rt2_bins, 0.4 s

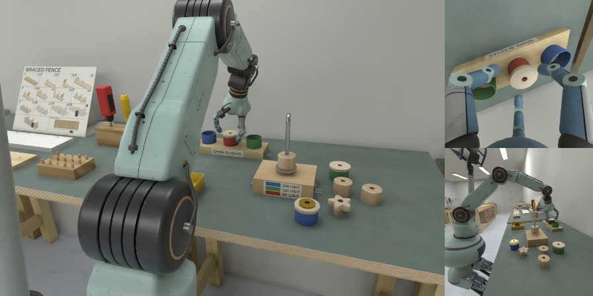R 642 103 87, 23 23 -95, 67 67 33, 74, tips 0 -45 147, 38 22 146, -39 22 146. Base. Camera -312 -226 458, 86 33 -40, 34 -94 -5

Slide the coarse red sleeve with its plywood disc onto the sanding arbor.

0 127 127 126 136 120 128 122 128 128 128 128 128 128 128 128 128 128 128 128
